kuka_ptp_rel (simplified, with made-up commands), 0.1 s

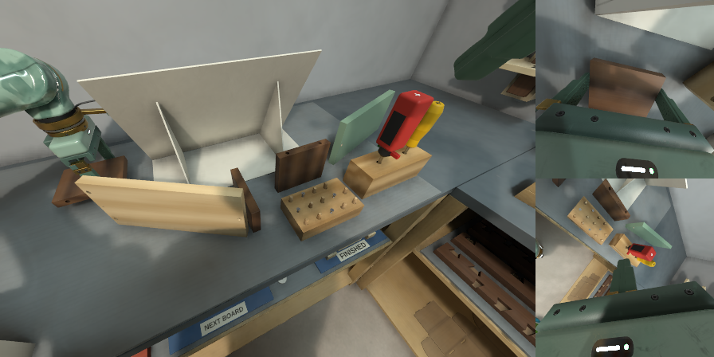R joints 150 40 -71 121 158 -137 47, 437 -152 326, 57 -1 -82, 82 -1 57, 0. L joints 120 70 -95 97 132 -114 5, 544 417 52, 1 -1 -100, -86 -50 0, 110. Torso joints 142. Base. Head 5 46. Camera 244 7 372, 70 6 -72, 8 -100 0

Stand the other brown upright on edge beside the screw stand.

R: PTP_REL {A1 0.78, A2 0.24, A3 -1.08, A4 0.10, A5 -0.65, A6 1.47, A7 -1.17}
L: PTP_REL {A1 0.38, A2 -0.10, A3 -0.70, A4 -0.12, A5 0.04, A6 0.27, A7 -0.20}
L: GRIP(100.0)
SET_torso({t1 2.8})
